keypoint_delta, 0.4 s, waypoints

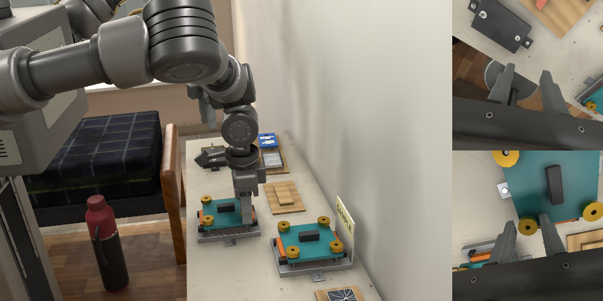R 1 533 774, 0 100 0, -7 0 100, 33. L -83 439 1079, 0 100 0, 45 0 -90, 36. Camera 592, -4 44 90, 100 8 0

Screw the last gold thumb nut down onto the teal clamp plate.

R500500500542500527458500475 L500500500
